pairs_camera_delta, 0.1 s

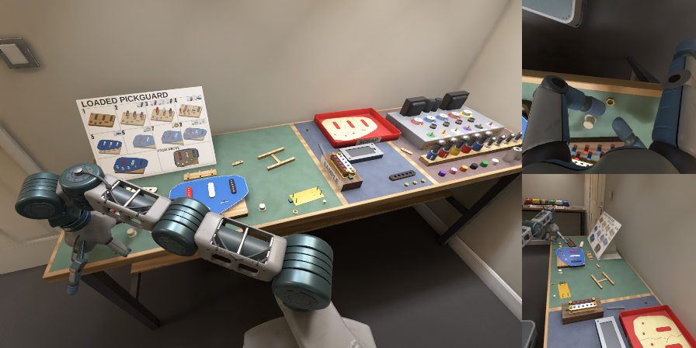R -416 211 645, 5 64 76, -91 -29 31, 21, tips 0 -20 127, 124 0 138, 0 20 128, -124 0 138. Base. Head -3 44. Camera 616, 0 -72 -69

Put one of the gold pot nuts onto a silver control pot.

position x=+0 y=+4 z=+4 grip=+1 thumb thumb_x=+0 thumb_y=+0 thumb_z=+0 index index_x=+0 index_y=+0 index_z=+0 middle middle_x=+0 middle_y=-1 middle_z=+0 ring ring_x=+1 ring_y=+0 ring_z=+1 | head pan=+0.1 tilt=+0.0
